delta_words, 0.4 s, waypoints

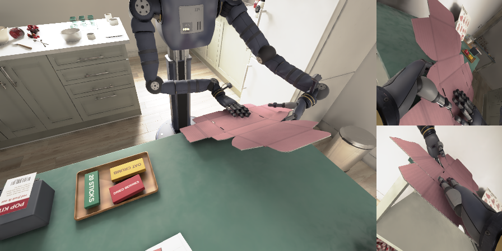R 237 620 686, 23 82 -52, 45 -57 -69, 34, tips 56 103 76, 27 147 92, 4 158 97, -18 147 94, -40 124 85. L 363 501 580, -92 34 18, 12 -18 98, 96, tips 15 12 123, 20 -105 124, 4 -106 126, -12 -107 122, -28 -105 102. Base. Camera 1419, 0 70 72, 100 0 0

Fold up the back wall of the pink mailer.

R left 7 down 7 away 11 tipaway 15 tipleft 7 close 14t499501498i500496504m502488514r501496505l500501498 L right 2 down 3 away 2 cw 3 tipright 1t500500500i501501500m500500500r500500500l500500500 B500500500
